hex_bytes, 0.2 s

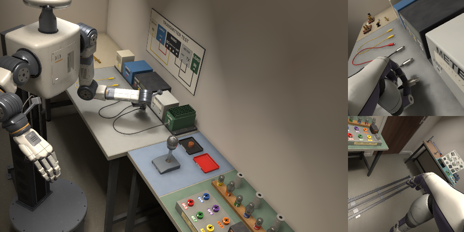R -279 834 787, 0 100 0, 91 0 -41, 96, tips 15 -12 123, 21 106 124, 4 106 125, -13 107 122, -28 104 102. L 11 1229 1729, 16 97 18, 53 7 -85, 2, tips 18 -34 106, 18 -57 110, 7 -46 61, -10 -44 54, -22 -43 49. Base. Camera 1270, 10 58 81, 99 -17 0

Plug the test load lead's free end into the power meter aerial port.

8008008008008008000008008008008008008008008008008008008008008008008318048118037FF7E5FFF8008008008008008008008008007F480680E7FC80D80D800800800
